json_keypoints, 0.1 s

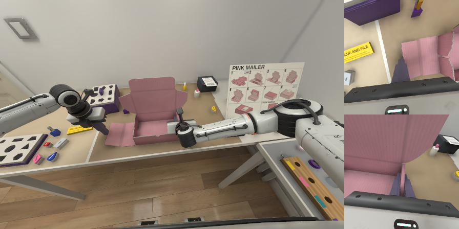R 579 -55 824, 83 6 -56, 7 -100 0, 9. L 500 316 835, 14 -4 -99, 6 -100 5, 0. Base. Head -3 47. Camera 145 -3 1321, 69 -4 -73, -5 -100 0
{"right": {"points": [479.9, -61.9, 890.6, 578.4, -40.6, 823.8, 580.4, -70.0, 823.8]}, "left": {"points": [483.4, 321.4, 954.0, 500.3, 306.4, 835.7, 499.2, 326.3, 834.7]}, "base": [0.0, 0.0, 0.000], "head": [-0.054, 0.819]}

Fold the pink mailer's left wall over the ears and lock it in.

{"right": {"points": [480.5, -61.3, 866.8, 581.9, -40.9, 804.5, 583.7, -68.3, 804.4]}, "left": {"points": [486.8, 311.8, 963.6, 504.6, 280.5, 848.7, 503.8, 300.1, 844.9]}, "head": [-0.052, 0.820]}
